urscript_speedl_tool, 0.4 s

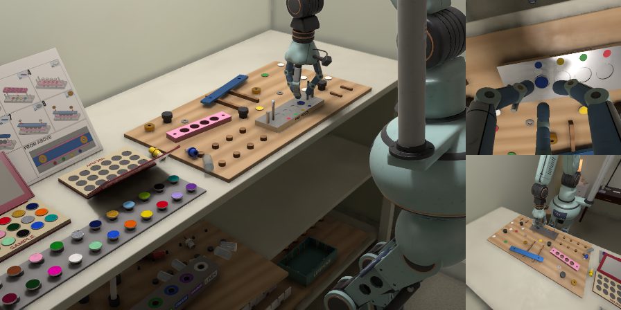R 180 711 1599, -1 100 0, -98 -1 -17, 29, tips 0 -23 147, 20 12 147, -20 11 146. Base. Camera 779, -1 50 87, 100 1 0

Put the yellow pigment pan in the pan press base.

speedl(in_tool([-0.025, 0.121, -0.095, 0.02, -0.01, -0.06]), a=5)
rq_move(202)
set_thumb([0.000, 0.000, 0.000])
set_index([0.000, 0.000, 0.000])
set_middle([0.000, 0.000, 0.000])
set_base([0.000, 0.000, 0.000])
